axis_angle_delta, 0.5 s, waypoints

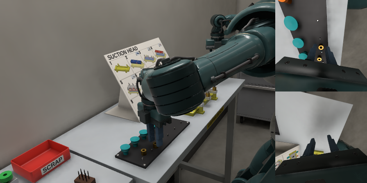R 357 -362 121, 0 1 -100, -91 -41 0, 41. L 320 311 36, 0 0 -100, -94 33 0, 30. Base. Camera -67 893 468, 57 -75 -35, -81 -58 -8

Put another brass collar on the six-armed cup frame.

right rotation: -0.08 0.03 -1.00 0.1
left position: 0.0 0.0 -0.6; gripper: 1.2
base: 0.0 0.0 0.0
